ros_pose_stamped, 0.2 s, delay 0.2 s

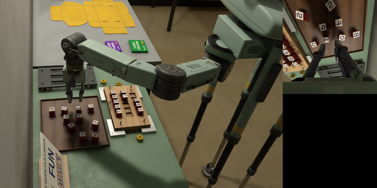R 784 -65 88, -1 0 -100, 97 -26 -1, 28. Base. Camera 881 838 879, -30 -71 -63, -95 28 14
pose: {position: {x: 0.7839, y: -0.0655, z: 0.0882}, orientation: {x: -0.792, y: -0.610, z: 0.004, w: 0.002}}
gripper: {position: 0.0281}
base: {forward: 0.0000, left: 0.0000, turn_left: 0.000}

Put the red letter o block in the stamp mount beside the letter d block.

pose: {position: {x: 0.8300, y: -0.0537, z: 0.0704}, orientation: {x: -0.809, y: -0.587, z: -0.004, w: -0.001}}
base: {forward: -0.0001, left: -0.0001, turn_left: 0.000}
